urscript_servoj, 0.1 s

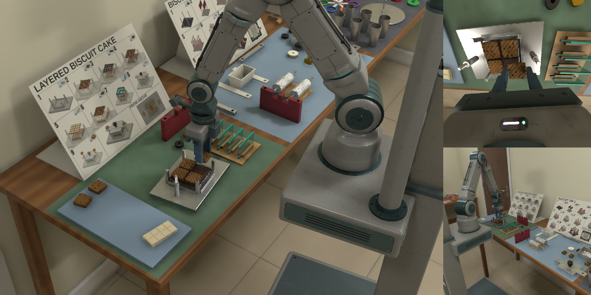R joints -17 29 -2 128 3 23 14, 436 102 887, 0 0 -100, -2 -100 0, 39. Torso joints 555. Base. Camera -145 1244 1982, 32 -70 -64, -91 -42 1
servoj([-0.2955, 0.5086, -0.0344, 2.2357, 0.0452, 0.3942, 0.2401])
rq_move(164)
set_torso([0.555])
set_base([0.000, 0.000, 0.0000])

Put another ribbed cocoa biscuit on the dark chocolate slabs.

servoj([-0.2949, 0.5141, -0.0334, 2.2355, 0.0448, 0.3887, 0.2387])
rq_move(176)
set_base([0.000, 0.000, -0.0005])
